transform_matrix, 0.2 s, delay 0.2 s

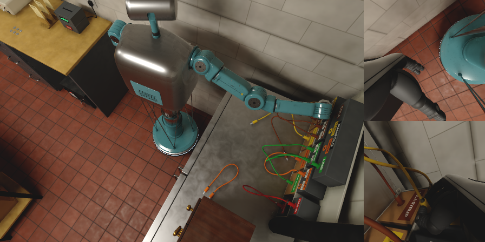R 117 -877 1215, -2 -41 -91, 100 -6 0, 2, tips 18 35 105, 19 59 108, 7 45 63. L 93 231 657, -75 -4 -66, -65 -16 75, 96, tips 15 12 123, 21 -106 124, 4 -106 125. Base. Camera -599 -467 2282, 33 21 -92, 43 -90 -5
right matrix: 0.054 0.998 -0.020 0.117 0.909 -0.057 -0.414 -0.877 -0.414 0.004 -0.910 1.215; gripper: 0.002; thumb: 0.018 0.035 0.105; index: 0.019 0.059 0.108; middle: 0.007 0.045 0.063
left matrix: 0.134 -0.646 -0.752 0.093 -0.987 -0.157 -0.041 0.231 -0.092 0.747 -0.658 0.657; gripper: 0.096; thumb: 0.015 0.012 0.123; index: 0.021 -0.106 0.124; middle: 0.004 -0.106 0.125
base: 0.000 0.000 0.000

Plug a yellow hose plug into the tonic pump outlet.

right matrix: 0.057 0.998 -0.027 0.115 0.906 -0.063 -0.418 -0.893 -0.419 0.000 -0.908 1.216; gripper: 0.000; thumb: 0.020 0.057 0.091; index: 0.023 0.036 0.091
left matrix: 0.134 -0.646 -0.752 0.093 -0.987 -0.158 -0.040 0.230 -0.093 0.747 -0.658 0.657
